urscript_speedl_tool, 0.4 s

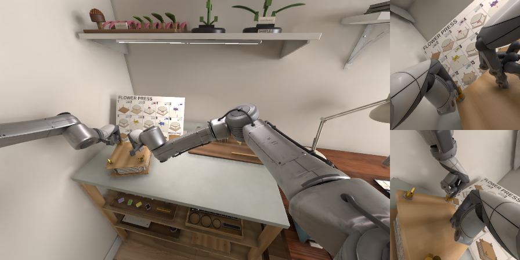R -303 475 539, -27 93 25, -69 -37 63, 0, tips 23 48 87, 18 52 135, 6 47 81, -11 43 71. L -404 465 587, 1 93 35, -3 36 -93, 0, tips 22 -47 87, 19 -51 134, 6 -47 80, -11 -43 71. Base. Head -17 34. Camera 558, 0 56 83, 100 0 0

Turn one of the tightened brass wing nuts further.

speedl(in_tool([0.000, 0.000, 0.000, 0.00, 0.00, 0.00]), a=5) # right
rq_move(255) # right
set_thumb([0.000, 0.000, 0.000]) # right
set_index([0.000, 0.000, 0.000]) # right
set_middle([0.000, 0.000, 0.000]) # right
set_ring([0.000, 0.000, 0.000]) # right
speedl(in_tool([0.017, 0.007, -0.002, 0.00, 0.00, 0.00]), a=5) # left
rq_move(255) # left
set_thumb([0.000, 0.000, 0.000]) # left
set_index([0.000, -0.004, 0.003]) # left
set_middle([0.000, 0.000, 0.000]) # left
set_ring([0.000, 0.000, 0.000]) # left
set_base([0.000, 0.000, 0.000])
set_head([0.00, 0.00])
